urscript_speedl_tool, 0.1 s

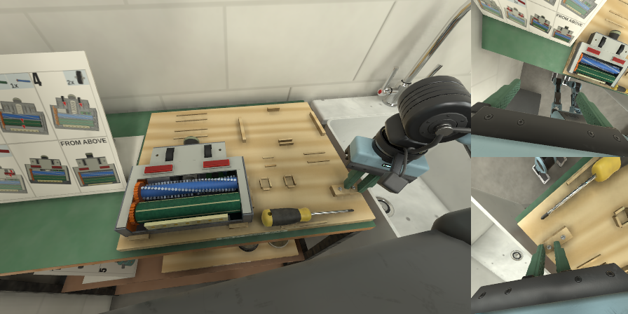R 273 369 209, -1 100 0, -95 -1 32, 19. L -320 100 94, 0 100 0, 98 0 21, 110. Base. Head -12 52. Camera 411, 0 79 62, 100 0 0

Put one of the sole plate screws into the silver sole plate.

speedl(in_tool([0.000, -0.001, 0.005, 0.00, 0.00, 0.00]), a=5) # right
rq_move(255) # right
speedl(in_tool([0.000, 0.000, 0.000, 0.00, 0.00, 0.00]), a=5) # left
rq_move(0) # left
set_base([0.000, 0.000, 0.00])
set_head([0.00, 0.00])
